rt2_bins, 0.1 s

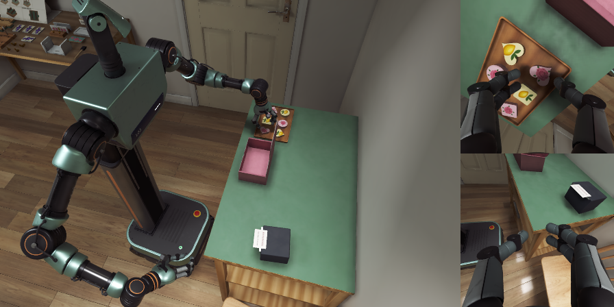R 392 -338 110, 31 78 -54, 95 -20 25, 28, tips 0 -23 145, 12 22 146, -12 22 146. L 460 449 73, 18 4 -98, -78 -60 -17, 54, tips 0 36 146, 12 -35 147, -12 -35 147. Base. Camera 713 -631 1261, -24 56 -79, 93 36 -3

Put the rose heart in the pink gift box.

0 128 128 128 128 128 128 198 128 128 128 128 128 128 128 128 128 129 129 120 124 131 127 146 128 128 128 128 128 128 128 128 128 128 128 128
